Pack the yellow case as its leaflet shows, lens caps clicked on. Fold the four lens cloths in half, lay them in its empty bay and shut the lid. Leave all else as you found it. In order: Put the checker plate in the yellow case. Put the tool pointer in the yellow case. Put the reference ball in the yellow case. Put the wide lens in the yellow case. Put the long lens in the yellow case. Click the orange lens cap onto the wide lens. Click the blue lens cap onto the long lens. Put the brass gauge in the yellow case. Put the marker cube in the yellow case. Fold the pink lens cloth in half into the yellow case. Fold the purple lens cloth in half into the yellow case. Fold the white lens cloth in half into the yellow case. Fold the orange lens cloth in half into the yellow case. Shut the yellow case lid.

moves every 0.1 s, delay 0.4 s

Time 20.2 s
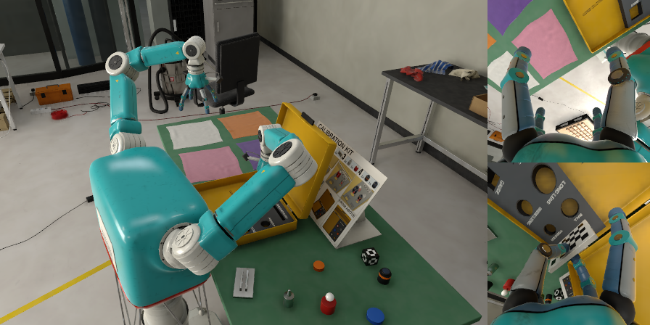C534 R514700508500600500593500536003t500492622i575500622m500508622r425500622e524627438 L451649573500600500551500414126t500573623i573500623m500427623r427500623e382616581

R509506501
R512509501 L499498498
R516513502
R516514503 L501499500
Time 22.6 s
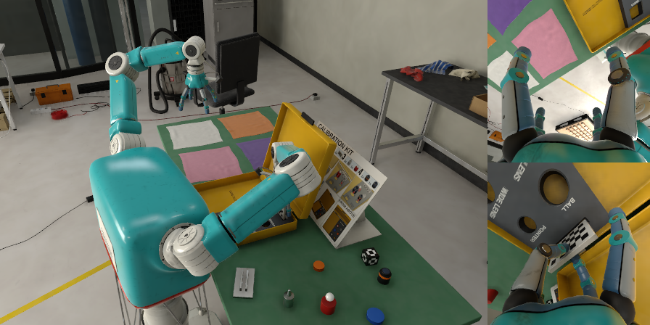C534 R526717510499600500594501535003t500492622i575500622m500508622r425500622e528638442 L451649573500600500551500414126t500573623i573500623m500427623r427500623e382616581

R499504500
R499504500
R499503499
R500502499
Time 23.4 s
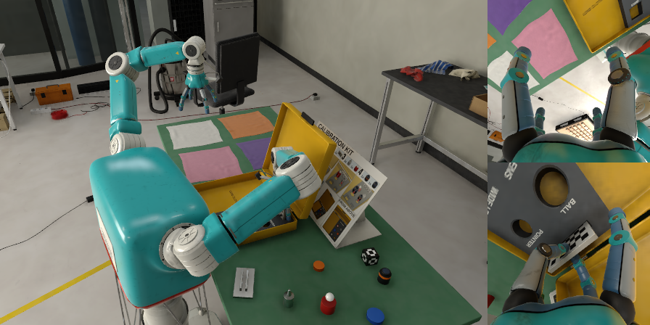C534 R526722510499600500594501535003t500492622i575500622m500508622r425500622e529641443 L451649573500600500551500414126t500573623i573500623m500427623r427500623e382616581

R499501499
R500498500
hold
hold
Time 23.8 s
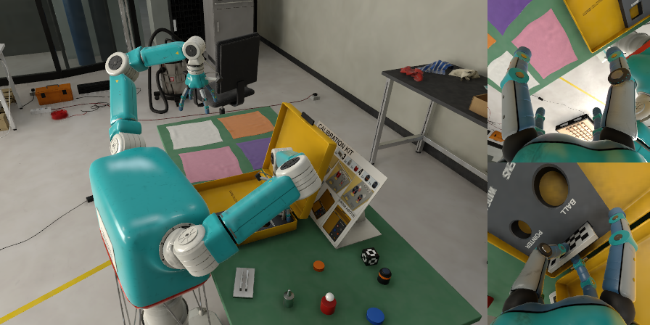C534 R526723510499600500594500535002t500492622i575500622m500508622r425500622e529641443 L451649573500600500551500414126t500573623i573500623m500427623r427500623e382616581

R499499499
hold
hold
Rt500506497m500490495
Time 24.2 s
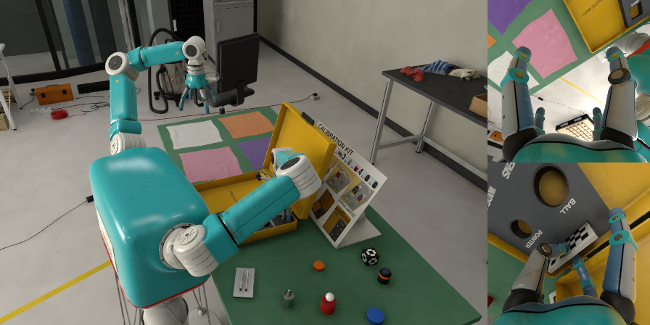C534 R526723510499600500594500535003t500492622i575500622m500508622r425500622e529642443 L451649573500600500551500414126t500573623i573500623m500427623r427500623e382616581

Rt500499500m500499500
Rt500499500m500501500
Rt500498500m500503500
Rt500497499m500504499
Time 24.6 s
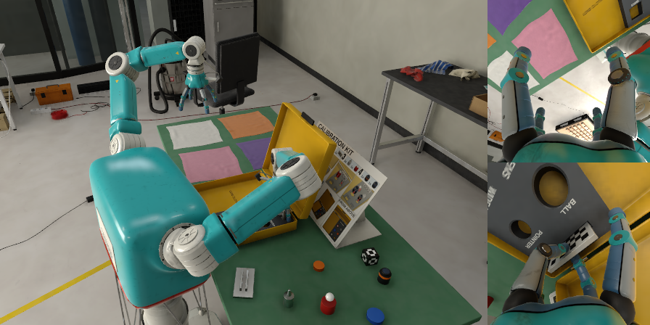C534 R526723510499600500594500535002t500492622i575500622m500508622r425500622e529641443 L451649573500600500551500414126t500573623i573500623m500427623r427500623e382616581

Rt500493500i506500497m500507500r494500497
Ri512500493r487500493
Ri515500491m500505501r486500492
Rt500498500i513500491r487500491
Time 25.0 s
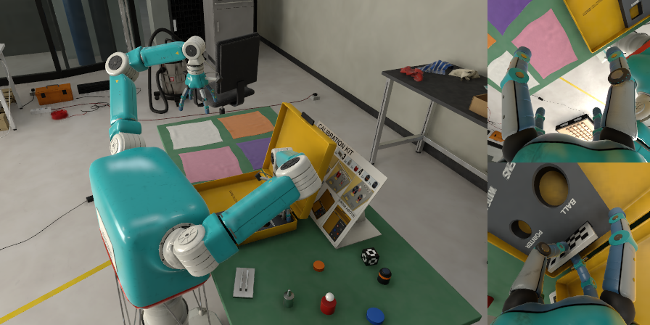C534 R526723510499600500594500535007t500490623i575500622m500510623r425500622e529641443 L451649573500600500551500414126t500573623i573500623m500427623r427500623e382616581

Ri510500493r491500493
Ri506500495r493500495
Ri504500497
Ri502500498
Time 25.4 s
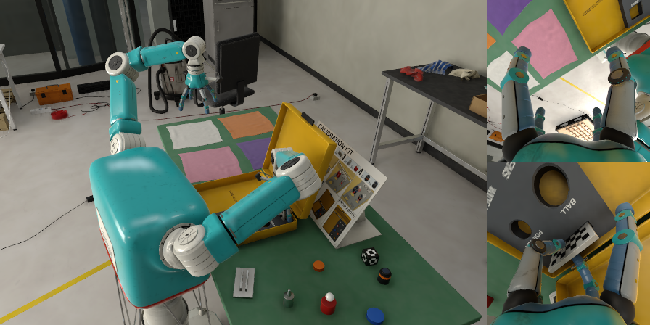C534 R526723510499600500594501535019t500484623i585500617m500516623r414500616e529642443 L451649573500600500551500414126t500573623i573500623m500427623r427500623e382616581

hold
hold
R499495499t500499500i503500498m500501500
R499490499t500498500i503500497m500503500
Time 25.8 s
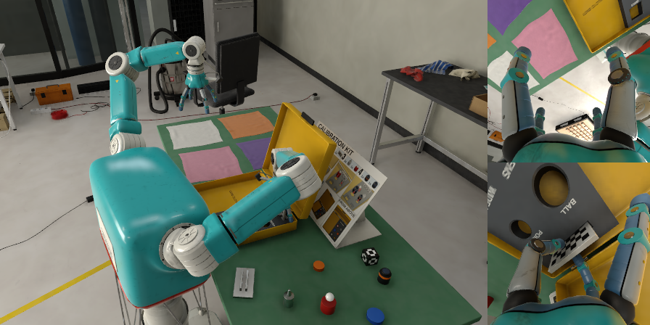C534 R526723510499600500594501535021t500483623i594500610m500517623r405500609e529642443 L451649573500600500551500414126t500573623i573500623m500427623r427500623e382616581

R500485500r500500499
R499481500t500496500i501500499m500504500
R497477498r499500499
R494474494500498500500t500496500m500504500r497500497
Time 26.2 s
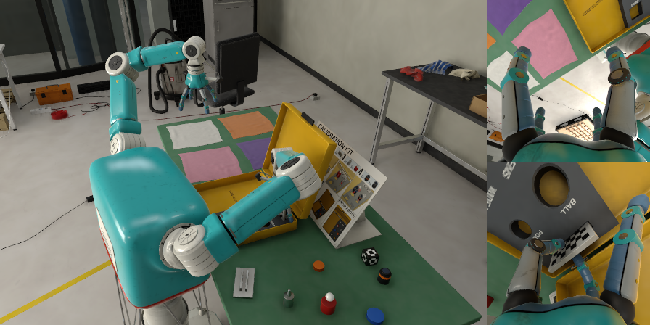C534 R526723510499600500594501535022t500482623i594500611m500517623r404500609e529641442 L451649573500600500551500414126t500573623i573500623m500427623r427500623e382616581

R491476489500494499500t500495500m500505500r497500497
R488479486500491499500r497500497
R487484486500491500500t500496500m500505500r498500498e498486489
R488487488499492500500t500496500m500504500
